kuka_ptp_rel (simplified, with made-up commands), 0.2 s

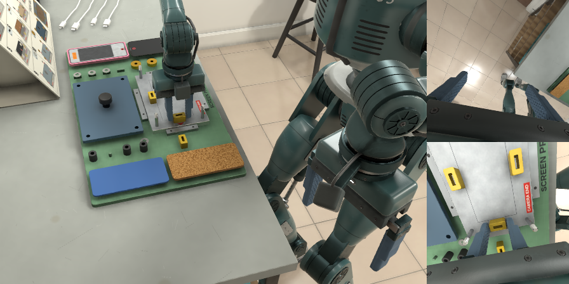R joints 87 56 -108 119 -101 74 -6, 376 -222 44, 0 0 -100, -95 32 0, 34. L joints 124 53 -108 83 -72 101 -152, 489 343 319, 0 0 -100, 0 -100 0, 110. Torso joints 381. Base. Camera 864 553 842, -44 -57 -70, -81 58 3

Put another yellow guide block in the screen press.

R: GRIP(44.4)
